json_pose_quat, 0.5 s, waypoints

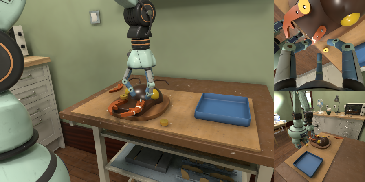R 346 -120 109, 0 0 -100, 46 -89 0, 48, tips 0 -32 147, 28 16 147, -27 16 146. Base. Camera -186 -430 331, 80 50 -33, 52 -85 -5
{"arm": {"position": [0.346, -0.120, 0.109], "rotation": [0.001, 0.971, 0.238, 0.000], "gripper": 0.048, "thumb": [0.000, -0.032, 0.147], "index": [0.028, 0.016, 0.147], "middle": [-0.027, 0.016, 0.146]}, "base": [0.000, 0.000, 0.000]}

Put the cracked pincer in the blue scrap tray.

{"arm": {"position": [0.347, -0.109, 0.098], "rotation": [-0.001, 0.990, 0.139, 0.001], "index": [0.027, 0.016, 0.147], "middle": [-0.028, 0.016, 0.146]}}
